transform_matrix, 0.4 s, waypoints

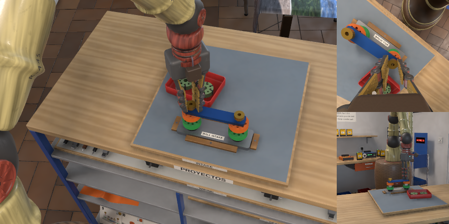R 562 -12 127, 0 0 -100, -70 71 0, 22. Camera 9 -295 868, 53 34 -78, 44 -90 -9
matrix: -0.710 -0.704 0.003 0.562 -0.704 0.710 0.001 -0.012 -0.002 -0.001 -1.000 0.127; gripper: 0.022

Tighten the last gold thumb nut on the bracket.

matrix: -0.715 -0.699 0.002 0.562 -0.699 0.715 0.000 -0.012 -0.001 -0.002 -1.000 0.127; gripper: 0.039
